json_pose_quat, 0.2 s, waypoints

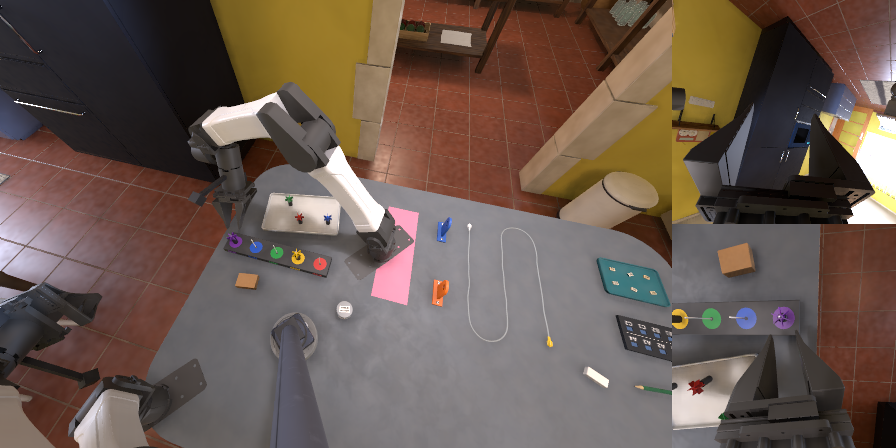R 323 -6 62, -37 29 -88, 64 77 -1, 29. L 283 325 111, 83 -26 -50, 21 97 -15, 75. Camera -105 -38 629, 42 -29 -86, -57 -82 0
{"right": {"position": [0.323, -0.006, 0.062], "rotation": [0.229, -0.334, -0.911, -0.076], "gripper": 0.029}, "left": {"position": [0.283, 0.325, 0.111], "rotation": [0.488, 0.056, 0.863, -0.118], "gripper": 0.075}}

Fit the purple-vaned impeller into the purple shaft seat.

{"right": {"position": [0.324, -0.005, 0.082], "rotation": [0.230, -0.334, -0.911, -0.075]}}
